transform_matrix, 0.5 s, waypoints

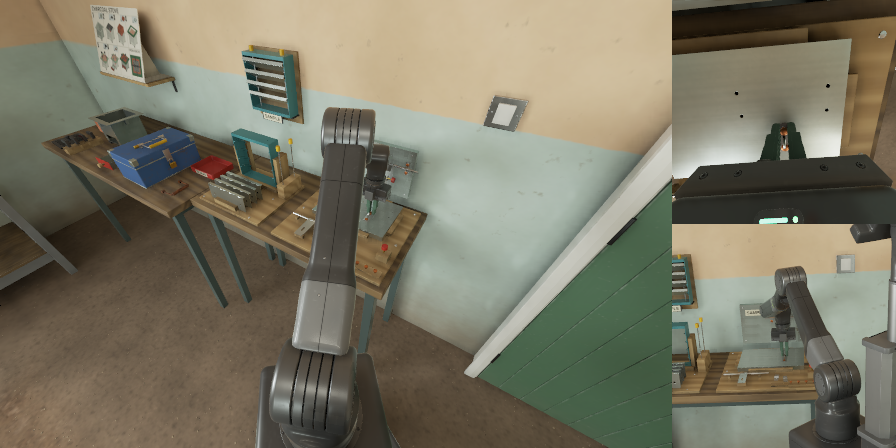R 681 -248 41, 0 0 -100, -62 -78 0, 9. Base. Camera -85 -12 698, 73 -10 -68, -13 -99 0
matrix: 0.781 -0.624 0.000 0.681 -0.624 -0.781 0.004 -0.248 -0.002 -0.003 -1.000 0.041; gripper: 0.009
base: 0.000 0.000 0.000

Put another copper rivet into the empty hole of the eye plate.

matrix: 0.781 -0.624 -0.002 0.682 -0.624 -0.781 0.003 -0.248 -0.003 -0.001 -1.000 0.035; gripper: 0.024
base: -0.001 0.000 0.000
